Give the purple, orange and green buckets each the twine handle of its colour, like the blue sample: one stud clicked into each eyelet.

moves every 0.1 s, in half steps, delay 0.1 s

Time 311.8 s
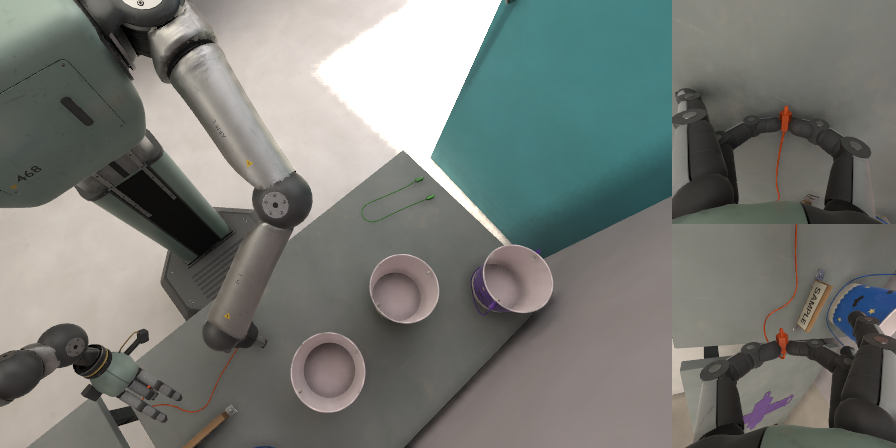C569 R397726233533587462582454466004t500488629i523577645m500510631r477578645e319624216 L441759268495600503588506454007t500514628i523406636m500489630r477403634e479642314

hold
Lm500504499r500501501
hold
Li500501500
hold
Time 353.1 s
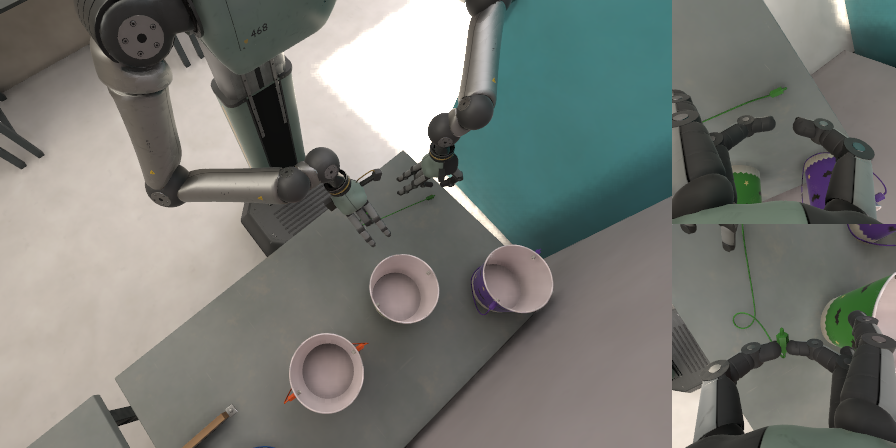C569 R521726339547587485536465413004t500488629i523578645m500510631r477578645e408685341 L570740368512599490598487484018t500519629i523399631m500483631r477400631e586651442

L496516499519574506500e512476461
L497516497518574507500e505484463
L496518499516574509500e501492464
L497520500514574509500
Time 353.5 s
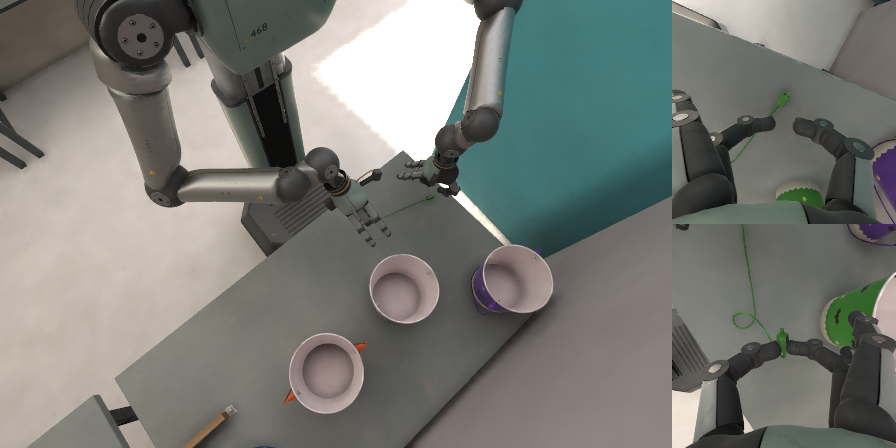C569 R521726339547587485536465413004t500488629i523578645m500510631r477578645e408685341 L570744368503600499574497433018t500519629i523399631m500483631r477400631e588648434

L497522497511572512500
L498528499508556509500
L497534500505528504500
L497530503502510501500
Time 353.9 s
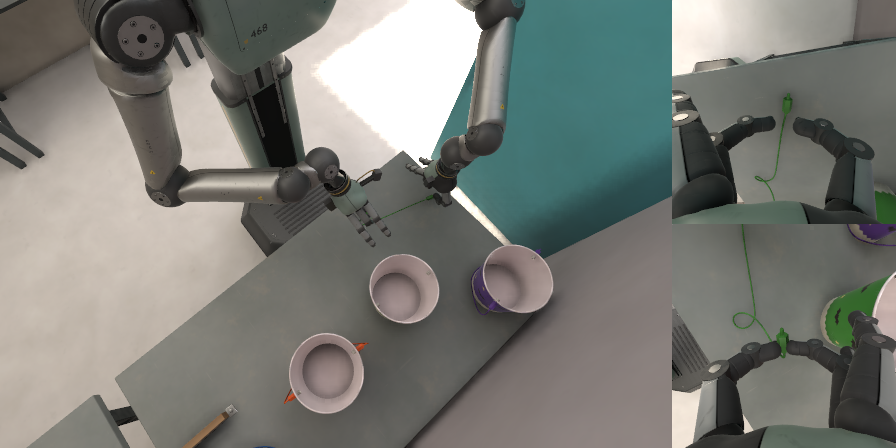C569 R521726339547587485536465413004t500488629i523578645m500510631r477578645e408685341 L569751368498600505543506410018t500519629i523399631m500483631r477400631e587648429

hold
hold
hold
hold
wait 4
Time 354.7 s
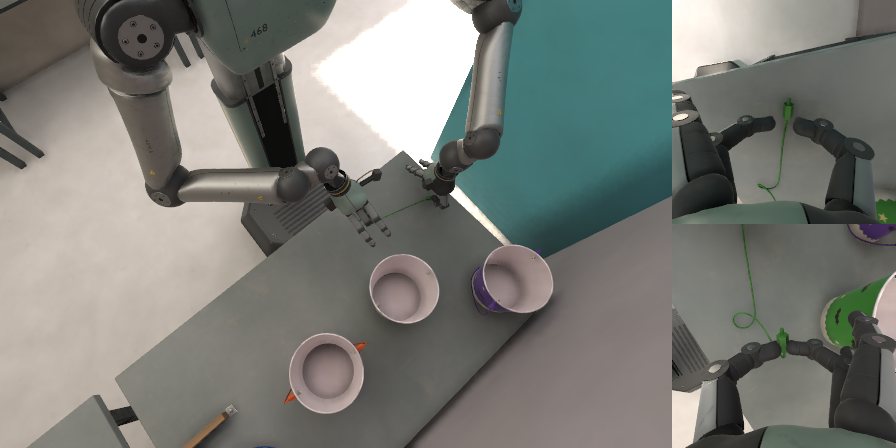C569 R521726339547587485536465413004t500488629i523578645m500510631r477578645e408685341 L569752368498600505542506409018t500519629i523399631m500483631r477400631e586649429

L500500500
L498504499
L497506497
L498508499
L498508499500502500500
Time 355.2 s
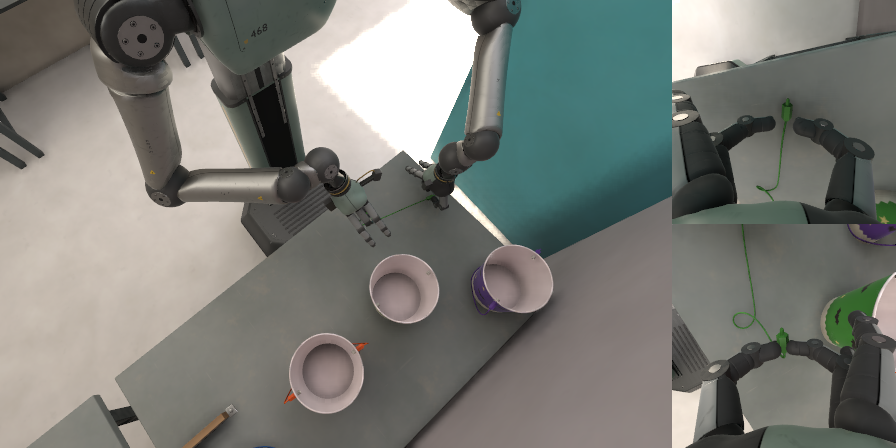C569 R521726339547587485536465413004t500488629i523578645m500510631r477578645e408685341 L569754367498600505542506409018t500519629i523399631m500483631r477400631e586650428

L497508500
L497508500
L497508500
L497508500
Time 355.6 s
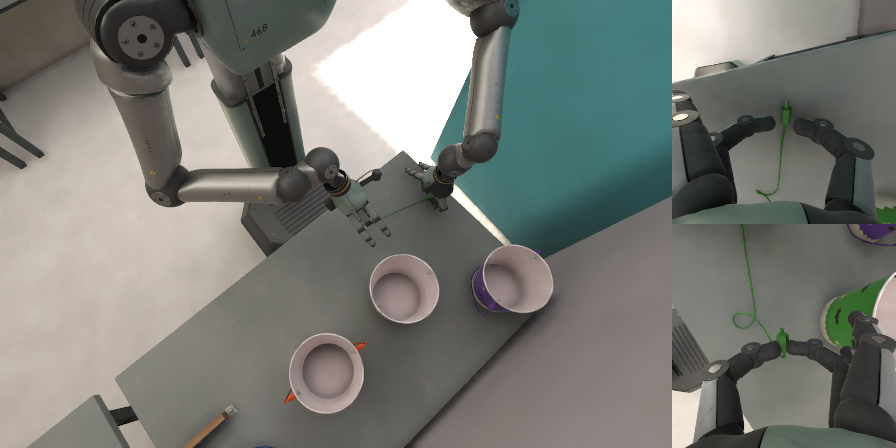C569 R521726339547587485536465413004t500488629i523578645m500510631r477578645e408685341 L569756367497600505541506409018t500519629i523399631m500483631r477400631e585651427

L499508502
L499508502
L499508502
L499506502
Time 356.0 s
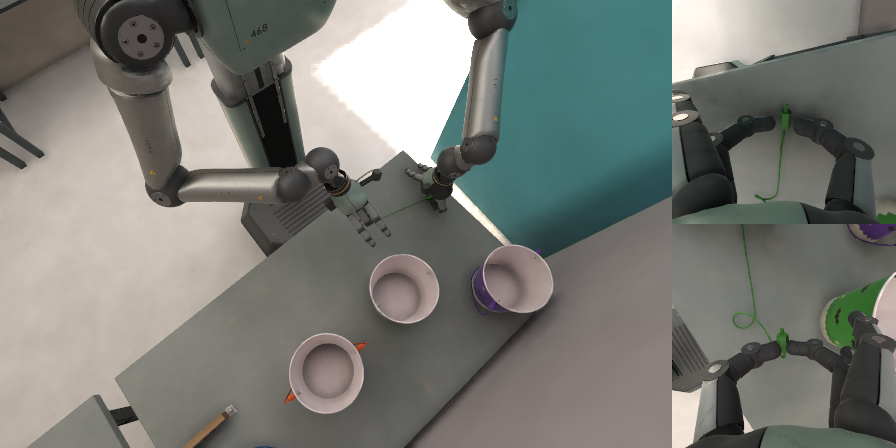C569 R521726339547587485536465413004t500488629i523578645m500510631r477578645e408685341 L569758367497600505541506409018t500519629i523399631m500483631r477400631e584651427

L499504502
L499506502
L499498502
hold
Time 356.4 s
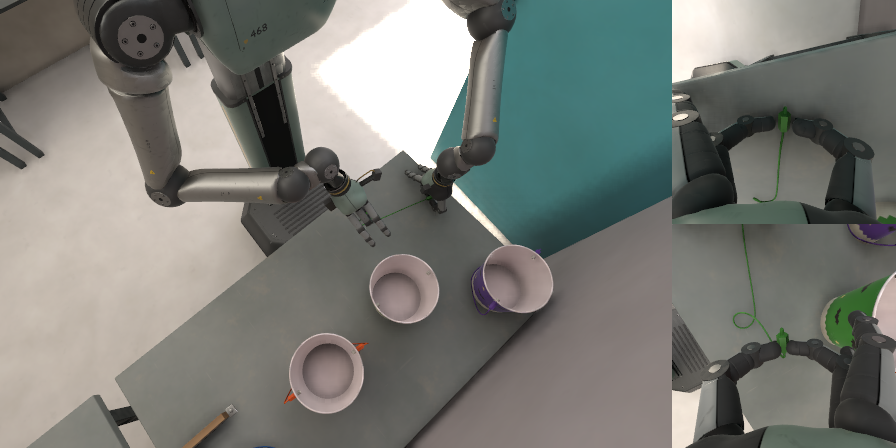C569 R520726339547587485536465413004t500488629i523578645m500510631r477578645e408685341 L569759367498600505541506409017t500518628i523399631m500483631r477400631e584652427

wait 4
Li500498498r500498498
L497498500t500496500m500504500
Lt500495500m500505500
Li500498498m500505500
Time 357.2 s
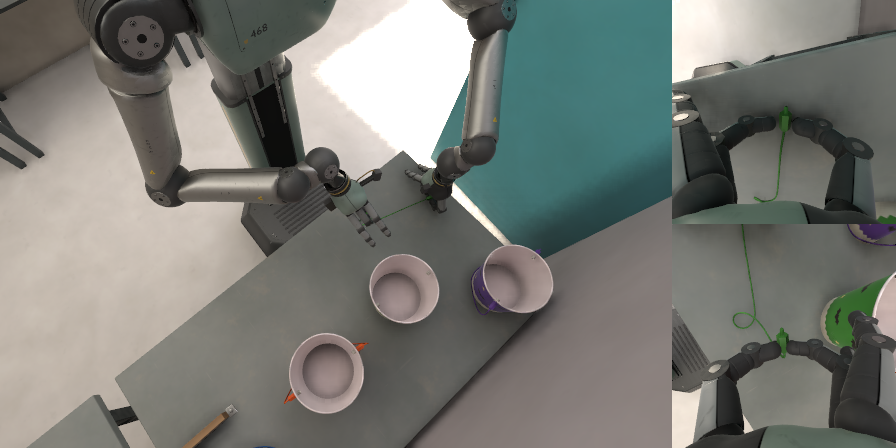C569 R521726339547587485536465413004t500488629i523578645m500510631r477578645e408685341 L569758367497600505541506409012t500516629i523399631m500486631r477400632e584652427

Lt500496500m500505500
Lt500501500m500501500
L499500502t500499499i500499499m500504498r500498498
Lt500499498i500501500m500505497r500501500
Lt500497498i500502501m500506497r500501501
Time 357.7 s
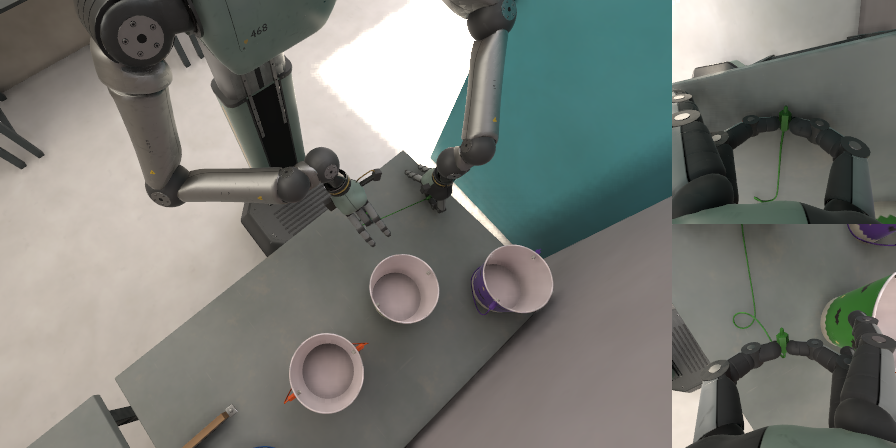C569 R521726339547587485536465413004t500488629i523578645m500510631r477578645e408685341 L569759367497600505541506409008t500515629i523401633m500489631r477402633e584652427

Li500501501r500501501
L499500502i500499500
Li500499499r500501500
hold
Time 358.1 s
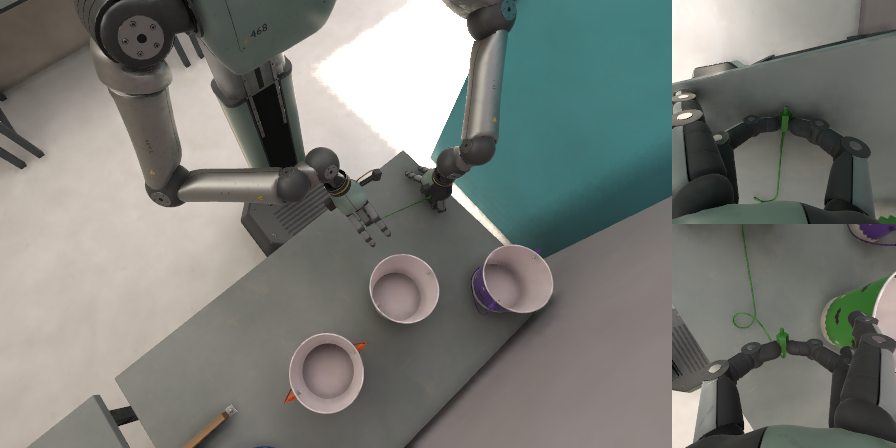C569 R521726339547587485536465413004t500488629i523578645m500510631r477578645e408685341 L569759367498600505541506409008t500514628i523404635m500489630r477404635e584652427

Li500502501r500501500
Li500503502r500504503
Li500504502
hold
Rt500522483m500466466
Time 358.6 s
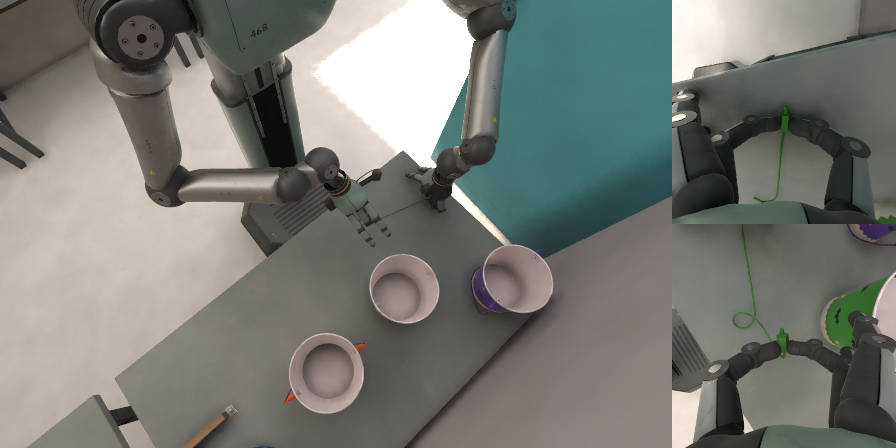C569 R521726339547587485536465413004t500488629i523578645m500510631r477578645e408685341 L569759367497600506541506409007t500514628i523408637m500489630r477407637e584652427

hold
hold
R497498497 L497492500i500499500r500500499
R492496491 L497476500i500498499r500499499
R490492487499500502500 L498460493498498499500t500497499i500497498r500497498
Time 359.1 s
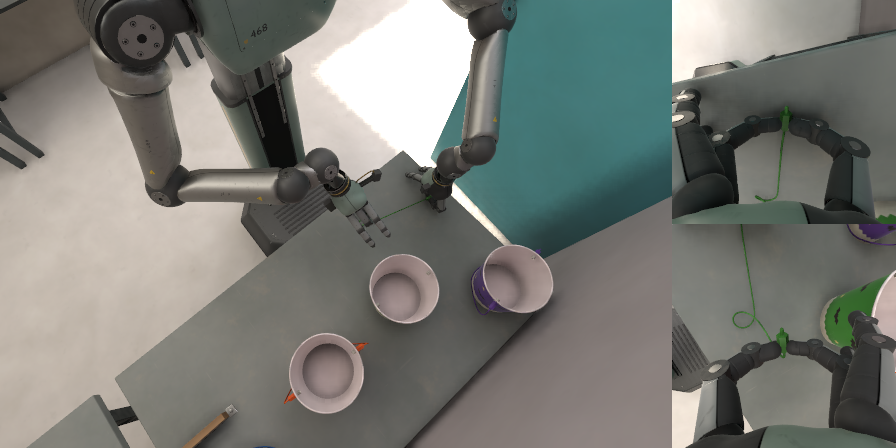C569 R520725338547587485536465413004t500488629i523578645m500510631r477578645e408686342 L569757367497600506541506409006t500514628i523407636m500490630r477408637e585651427

R489492483497502500500 L497446485498492499500m500505498r500497498
R488492480496502502500 L497446479494472498500t500496498m500506497
R487490476 L495456478488446495500t500495498m500507497
R485488474496502502500 L496468481485432496500m500508496
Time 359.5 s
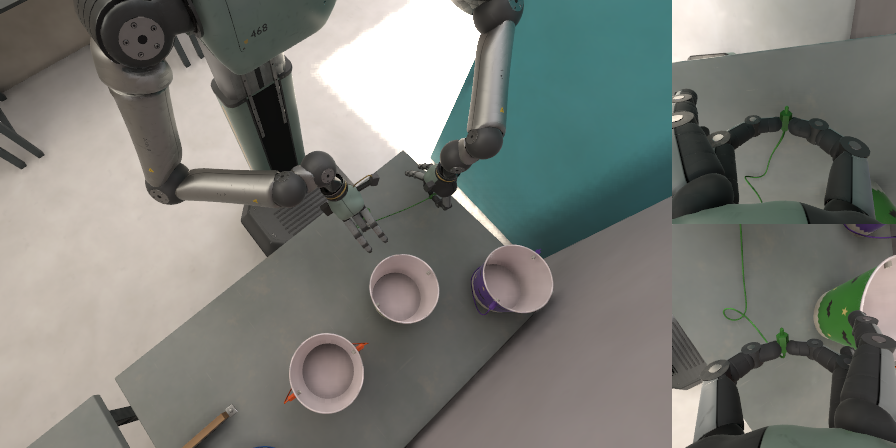C569 R518724333546587483536464414004t500488629i523578645m500510631r477578645e408686344 L569746363499600501560501420005t500514628i523405635m500490630r477405635e587648429

R486488473496502502500 L497472482484428497500t500494497i500501501m500509495r500501501
R485488469495502503500e511504509 L497474482483426499500
R482486466495502503500e511504509 L497478482482426503500t500493497m500511494
R481484463493504502500e512506513 L496480481481428504500
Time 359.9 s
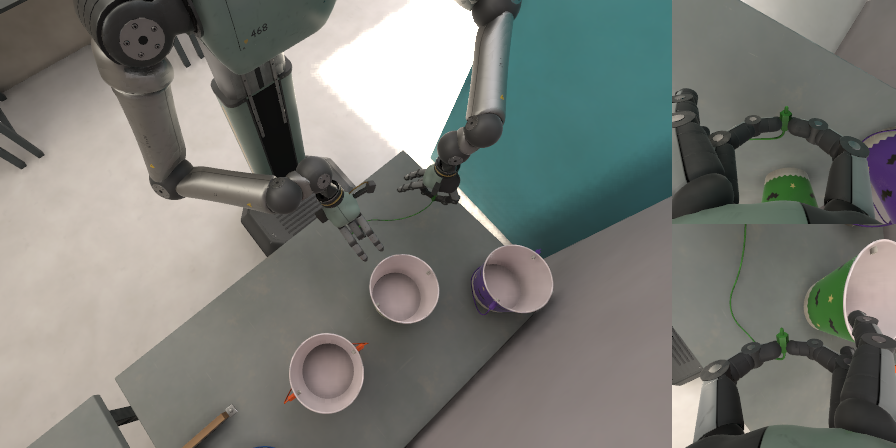C569 R514721326544587479535461415004t500488629i523578645m500510631r477578645e409687347 L569741358503599489593493464005t500513628i523406636m500490630r477405636e587650435

R481486463495504503500e517508517 L496480483481428504500t500492496i500502501m500512493r500502501
R480486462493504505500e522510527 L496480483481428507500m500513492
R480484462493502505500e523514538 L497480482478430510500
R481486463492502504500e525512542 L497484482477430512500t500491495i500501501m500515491r500501501
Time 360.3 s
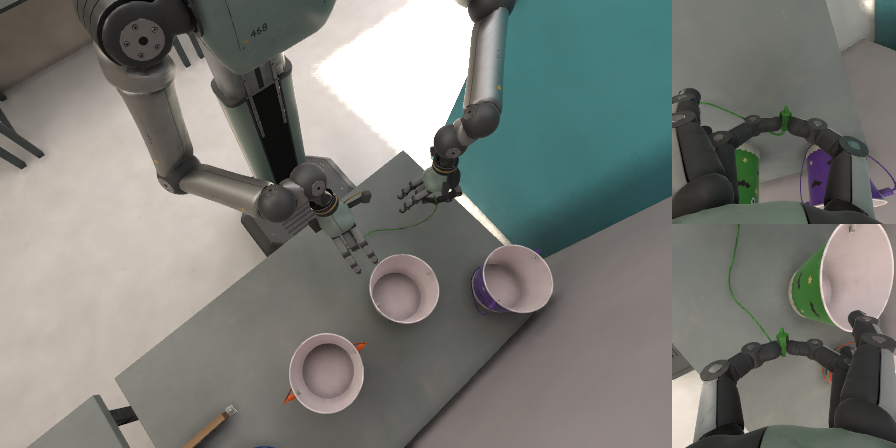C569 R510718318542587474534458416004t500488629i523578645m500510631r477578645e412689353 L568737354507597477598497517005t500513629i523408637m500490631r477408637e585653440

R483486462492504504500e524510536 L496484483477430515500
R484486460493504505500e521508525 L494484482477430518500t500490494i500501501m500516490r500502501
R488486458493504505500e515500510 L496482481476432519500i500502501m500517489r500502501
R489488457492504504500e505500494 L496484481475432521500
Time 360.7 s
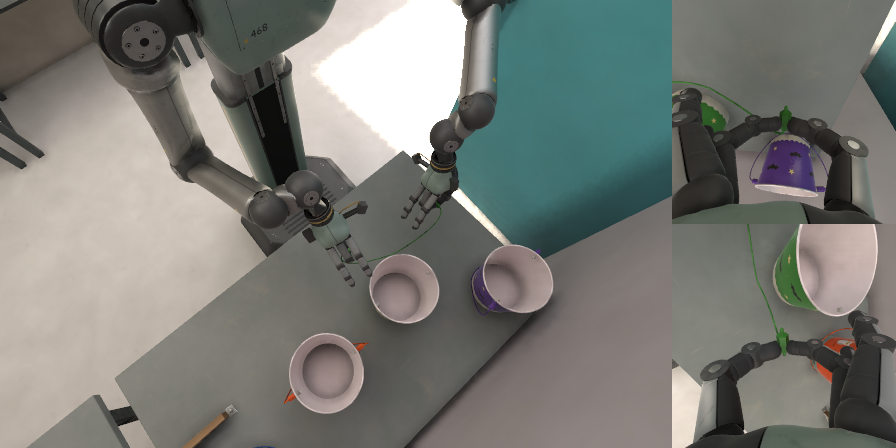C569 R507716309538587468533455417004t500488629i523578645m500510631r477578645e417690359 L568734350511593466576515564005t500513629i523409638m500490631r477409638e583656446

R491488455492504504500e498500480 L497484482473432522500t500489493i500502501m500518488r500501501
R493490455492504504500e497496469 L497482479472434524500m500519487
R498492456492502504500e496490455 L497482479472436526500t500488492i500501501m500520486
R503496456492502504500e494486445 L494482479473438529500
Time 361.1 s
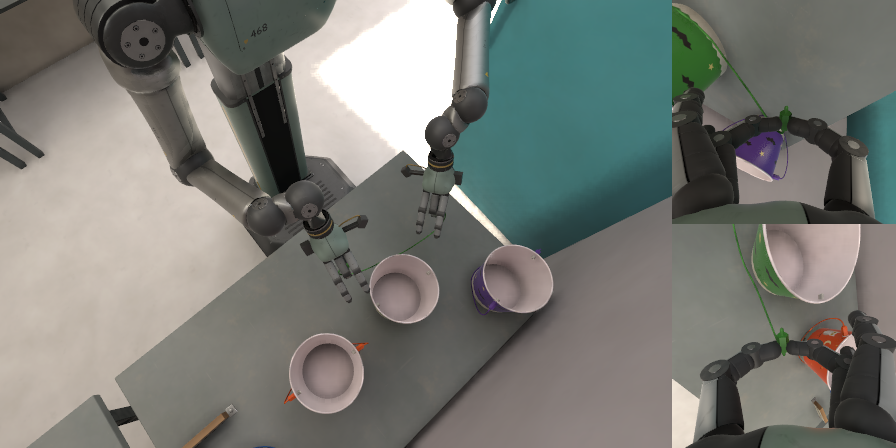C569 R506714299535586462533451419004t500488629i523578645m500510631r477578645e417690354 L567730345514588454531540586004t500513629i523410639m500490631r477410639e579661452

R508498457493504502500e494482440 L495482478473438529500t500487491i500501501m500521485r500502501
R511500459496502502500e494482440 L497480476471440531500
R512502461496502502500e496478439 L495478472470440532500t500486491i500502501m500522484r500502501
R514502468496502502500 L495470459475452529500
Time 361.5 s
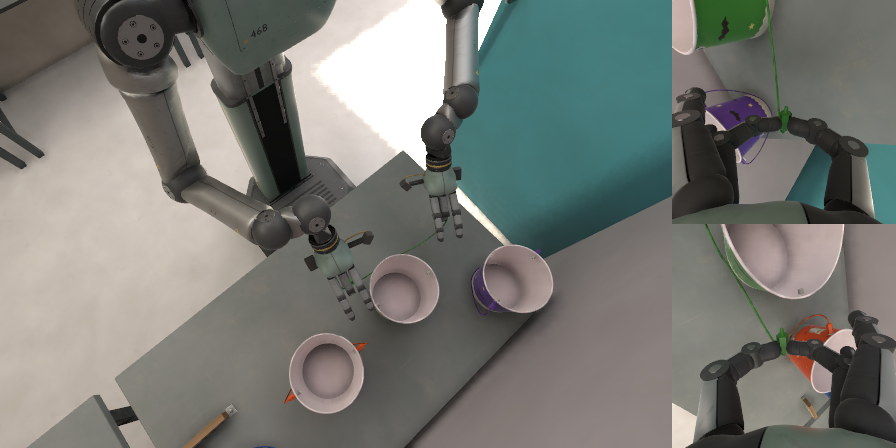C569 R509714290532585458532449420004t500488629i523578645m500510631r477578645e415686341 L567726339518581444479559578004t500513629i523411640m500490631r477412640e574666456

R513504472496502502500 L494462442482466521500t500485490i500502501m500523482r500501501
R516504475 L496456421487480512500
R515504476 L498458407t500485489i500501501m500524481r500502501
R514504480 L501466406
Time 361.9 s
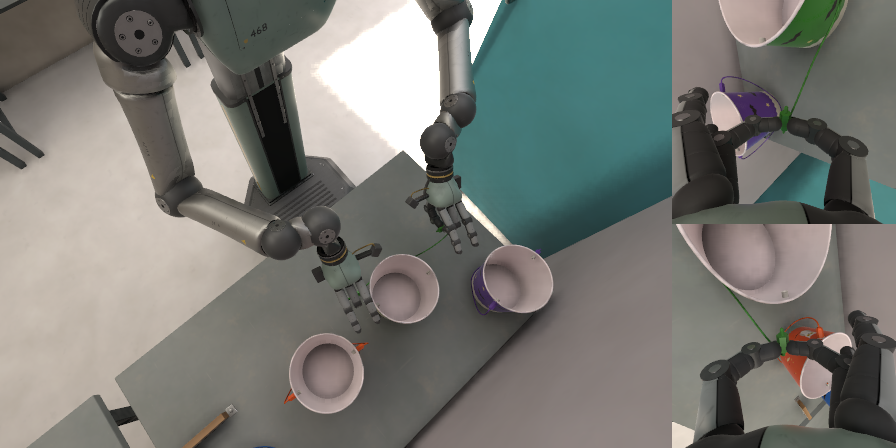C569 R513715284531585457532448421004t500488629i523578645m500510631r477578645e416683333 L566718322519578440460562567004t500512629i523413640m500490631r477413641e569671443

R511504483 L506480416t500484489i500502501m500526480r500502501
R510502488 L507496436
R509500492 L506502450t500483488i500502501m500527478r500501501e498490446
R507498495 L505504470
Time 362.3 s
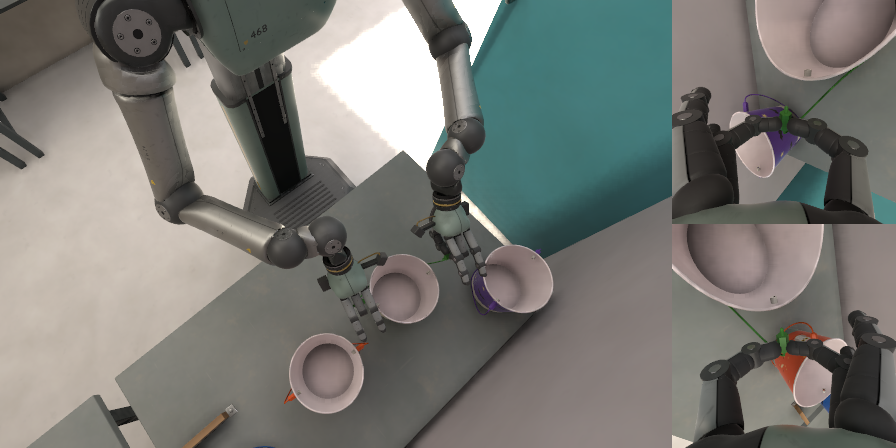C569 R515717280531585457532448421004t500488629i523578645m500510631r477578645e417681330 L568716307519578440460562568004t500512629i523415642m500490631r477415642e568670428

Lt500482487i500501501m500528477r500502501
hold
Lt500482486i500502501m500529475
hold
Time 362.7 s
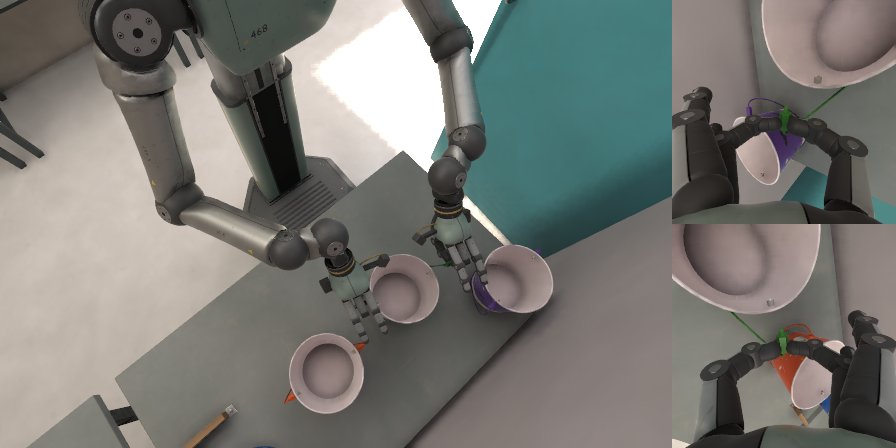C569 R516716280531585457532448421004t500488629i523578645m500510631r477578645e418681329 L568717305519578440461562568004t500512629i523416642m500490631r477417643e568670427

L500498500t500481485i500502501m500530474r500501501
hold
R497498503 Lt500480484i500502501m500531472r500502501
hold
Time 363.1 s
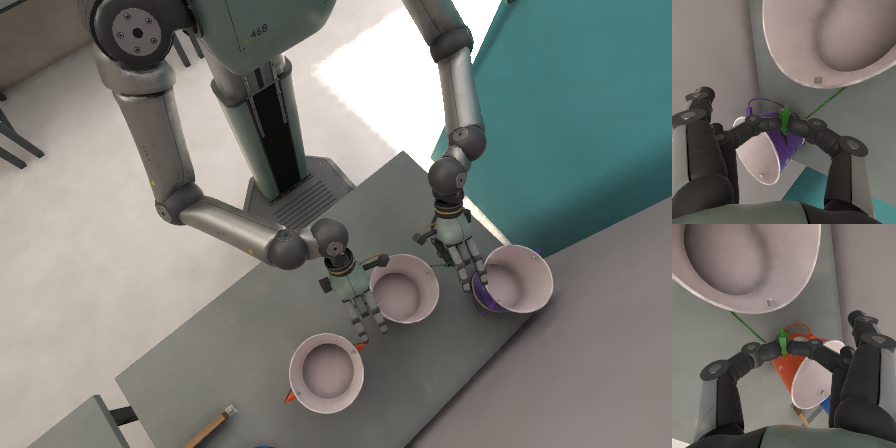C569 R516717280531585457532448421004t500488629i523578645m500510631r477578645e418681329 L569717305519578440461562568004t500512629i523418643m500490631r477418644e568670427

R497496503 L497498503500498500500m500531471
Lt500479483i500502501m500532470r500501500
R499498502 L499498502500500500500
Lm500533468r500502501
hold
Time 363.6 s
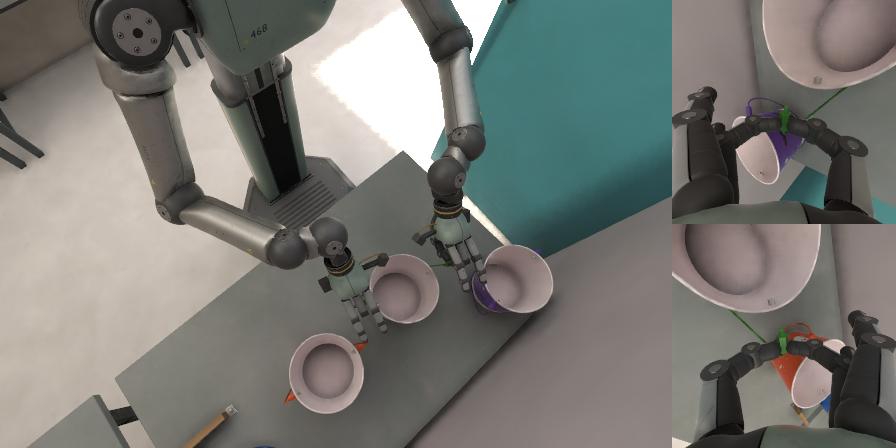C569 R515716280531585457532448421004t500488629i523578645m500510631r477578645e418681330 L568717305520578440460562568004t500512629i523420644m500490631r477420644e567670426

hold
Lt500478482i500502501r500501500
hold
R499500502 L499500502
R501510496499496502500 L501510493498494506500
R503520490497490500500 L501520483495490509500
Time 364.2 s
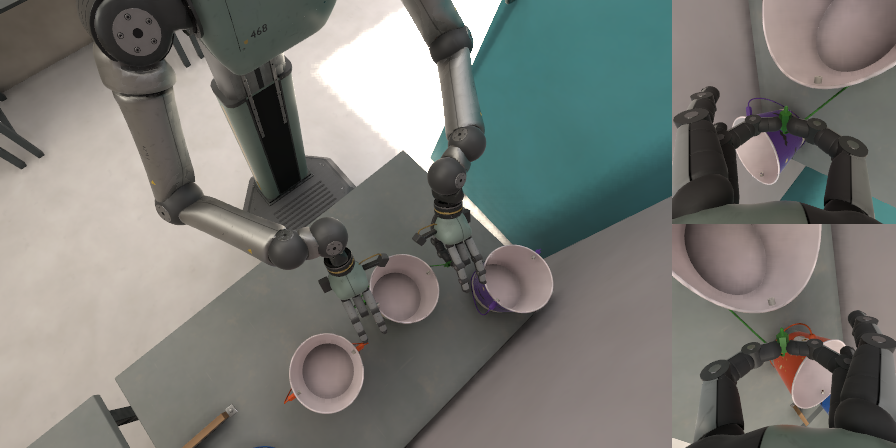C569 R516717280531585457533448421004t500488629i523578645m500510631r477578645e417680328 L569718304519578440458562566004t500512629i523422645m500490631r477422645e567670426

R503526484498488499500 L501526474494488510500
R503526484500486500500 L499526473495488509500
R505524491500490500500 L492518478498494506500
R507522498 L487510484
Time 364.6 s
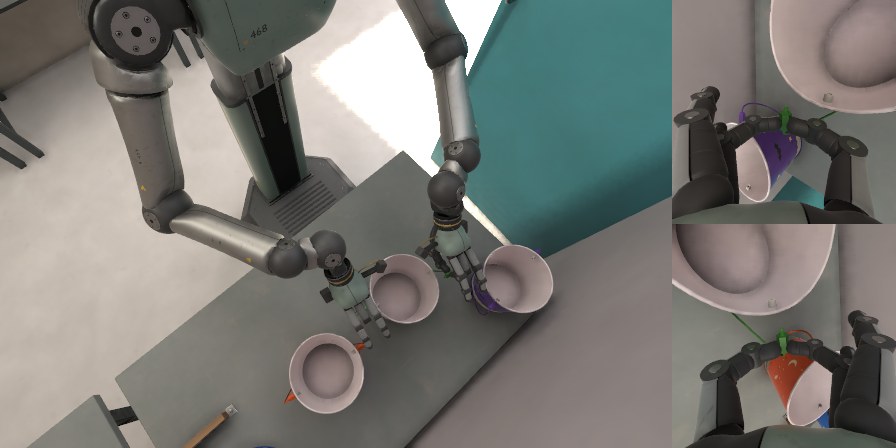C569 R517723276535584459540447425004t500488629i523578645m500510631r477578645e414677323 L568723298519577439449561561004t500512629i523422645m500490631r477422645e564671422

R509516502 L486504488
R506512505 L487500494
L491498498
R500500503
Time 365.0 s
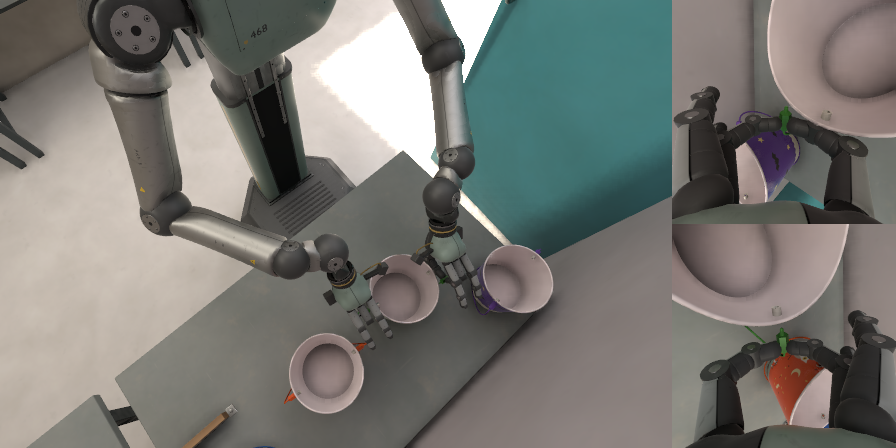C569 R519727277535584459540447425004t500488629i523578645m500510631r477578645e414676322 L566724296519577439449561561004t500512629i523422645m500490631r477422645e563672420

L499498502
hold
hold
hold
L500498503
Rm500466465
hold
L500498503
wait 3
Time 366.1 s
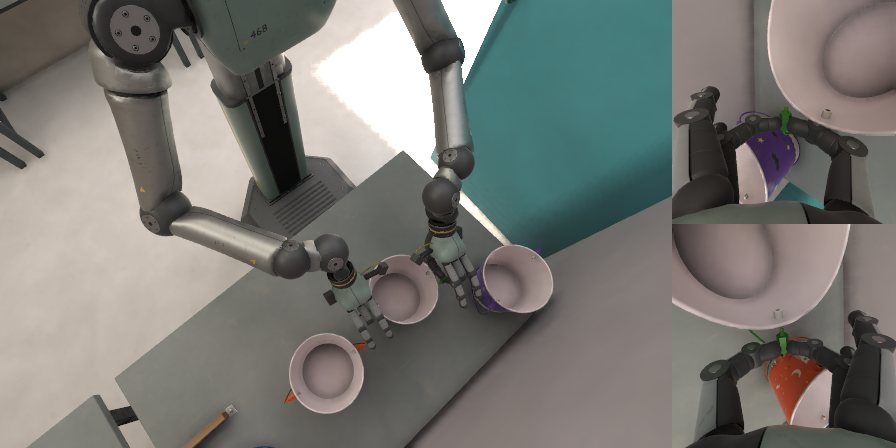C569 R519726277535584459540447425004t500488629i523578645m500510631r477578645e414676322 L566724296519577439449561561004t500512629i523422645m500490631r477422645e563672420

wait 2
R503498503
R508498506
R508498506
R505498507
R505498507
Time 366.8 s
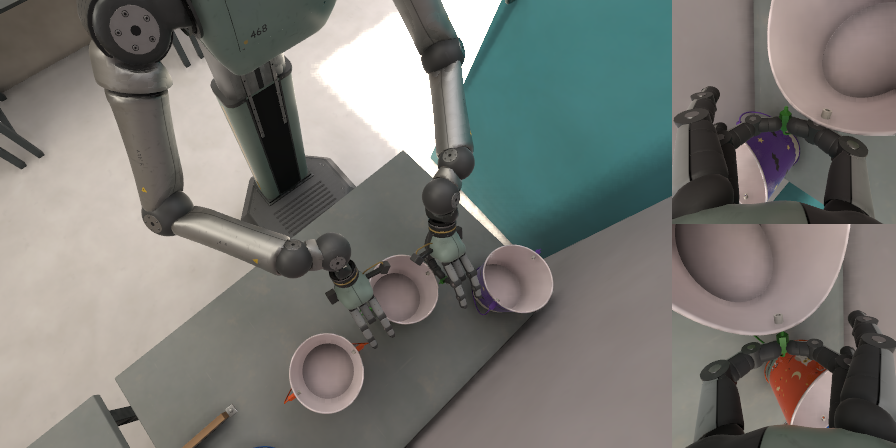C569 R520726277535584459540447425004t500488629i523578645m500510631r477578645e415676322 L566724297519577439449561561004t500512629i523422645m500490631r477422645e563672420

R508498506
R506498505
R503500505
R502502504
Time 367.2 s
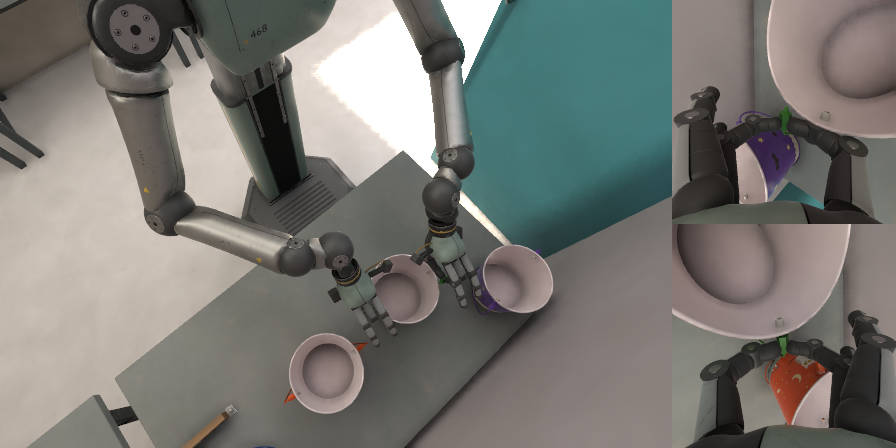C569 R521727278535584459540447425004t500488629i523578645m500510631r477578645e416676322 L566724297519577439449561561004t500512629i523422645m500490631r477422645e563672420

R503504503
R505502504 L496498502
R505502507
hold
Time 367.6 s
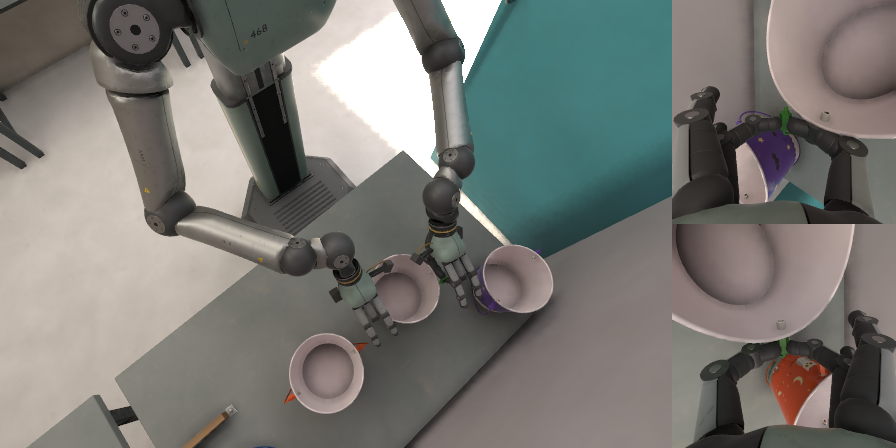C569 R522728278535584459540447425004t500488629i523578645m500510631r477578645e416676322 L566724297518577439449561561004t500512629i523422645m500490631r477422645e563672420

R502500504500498500500 L497498500
hold
hold
hold
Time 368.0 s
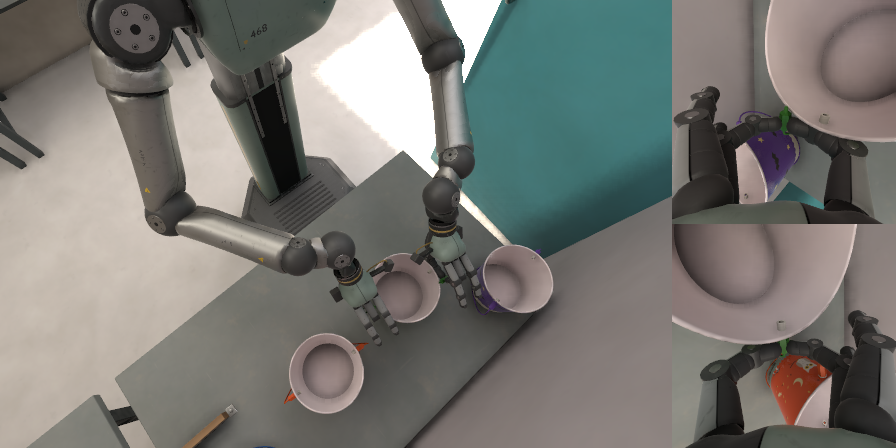C569 R522728278536584460540447425004t500488629i523578645m500510631r477578645e416676322 L566724297518577439450561561004t500512629i523422645m500490631r477422645e563672420

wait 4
R502498504 L493498499
R502496504 L490498497
R505496507 L488498495
R508496509 L490498497
R511496512 L488498495
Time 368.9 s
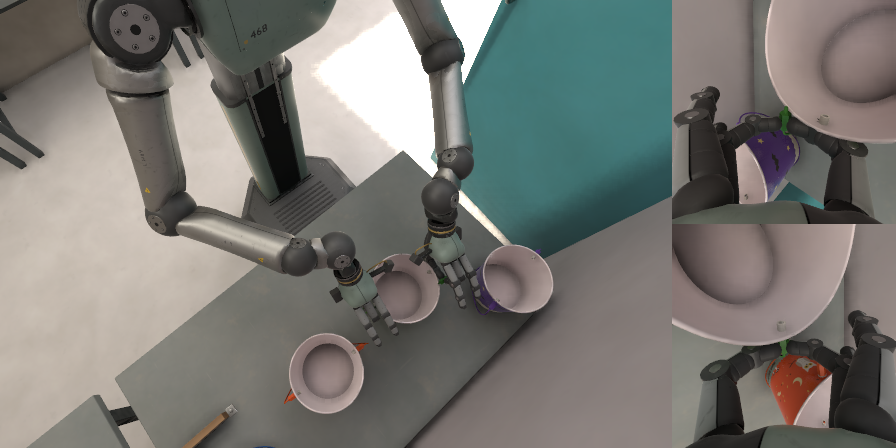C569 R522727278535584459540447425004t500488629i523578645m500510631r477578645e417676322 L566724296519577439450561562004t500512629i523422645m500490631r477422645e562672420

R512496513
R512496513 L485498496
R514498512 L485498496499498502500
hold
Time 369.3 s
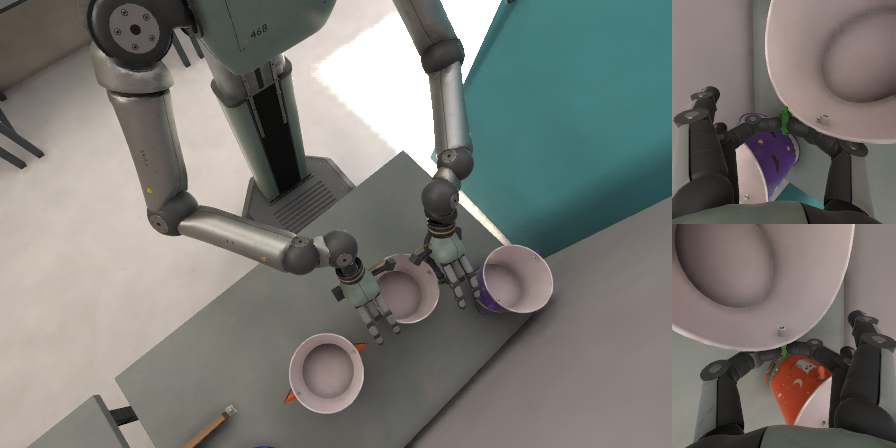C569 R523727279535584459540447425004t500488629i523578645m500510631r477578645e417676322 L565724296518577439450561562004t500512629i523422645m500490631r477422645e562672420

hold
L485496493
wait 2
R504496508 L490496502
R498496506 L496498507498498499500
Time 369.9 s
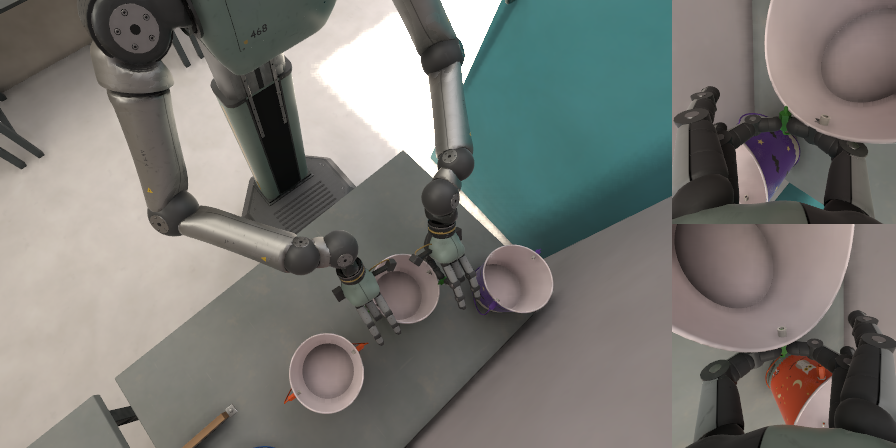C569 R523727279535584459540447425004t500488629i523578645m500510631r477578645e417676322 L565724296518577439450560562004t500512629i523422645m500490631r477422645e562672420

R496496502 L506500515501496496500
R493496499 L513500524502496494500
L510504532504498495500e513496519
L500508534504498495500
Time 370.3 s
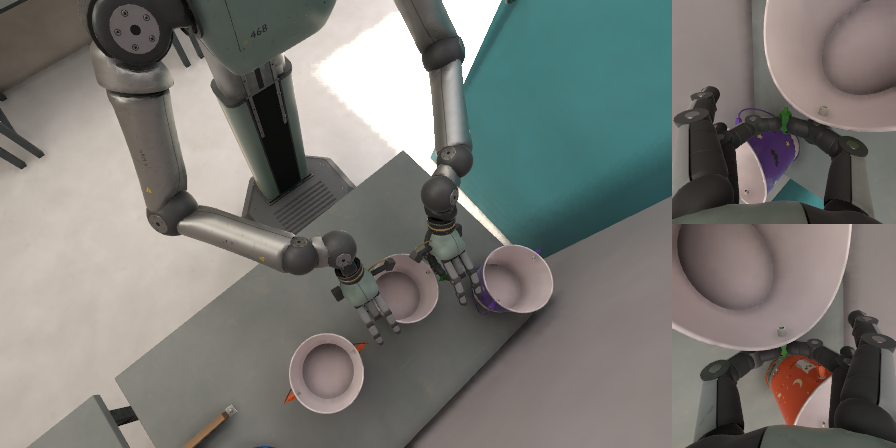C569 R522727279536584460540447425004t500488629i523578645m500510631r477578645e416677322 L567724300521577440451561562004t500512629i523422645m500490631r477422645e564672423

L493508533502498494500
L485510527502500494500
L487510515
L488512505503500497500
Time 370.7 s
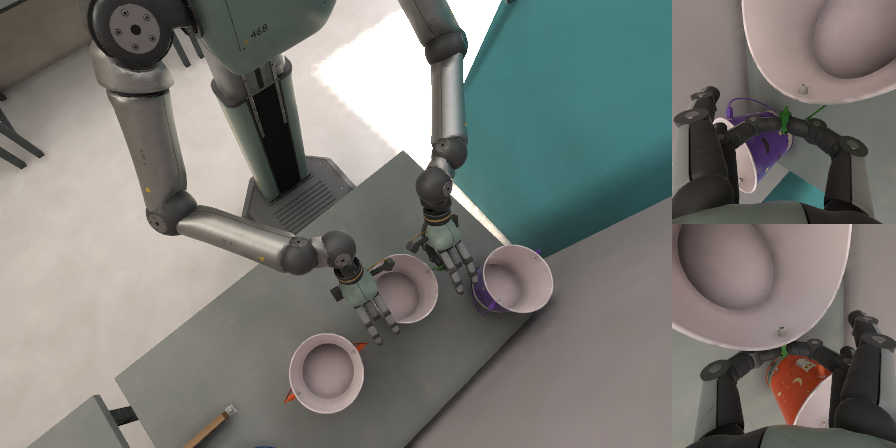C569 R522727279536584460540447425004t500488629i523578645m500510631r477578645e416677322 L565727306524578442453562563004t500512629i523422645m500490631r477422645e565672427

hold
L497500500
R499498502
R499498502
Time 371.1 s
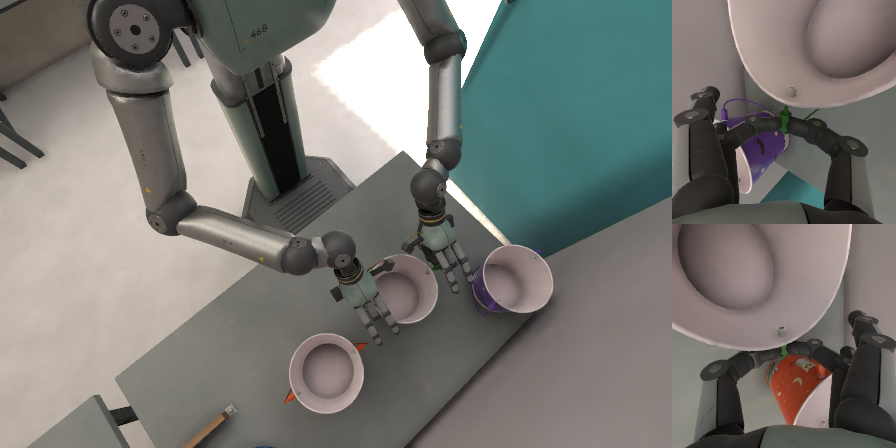C569 R522727279536584460540447425004t500488629i523578645m500510631r477578645e416677322 L564728306525578442454562564004t500512629i523422645m500490631r477422645e565672427

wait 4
L493498502
L487496500
L486496498
L491498498
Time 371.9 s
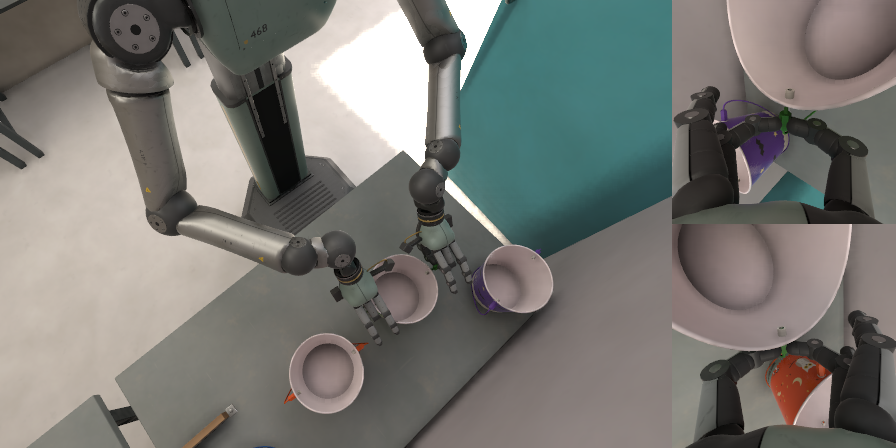C569 R522727279536584460540447425004t500488629i523578645m500510631r477578645e416676322 L563728306525578442454562564004t500512629i523422645m500490631r477422645e564673426

L494498498
L493498496
hold
L494500500
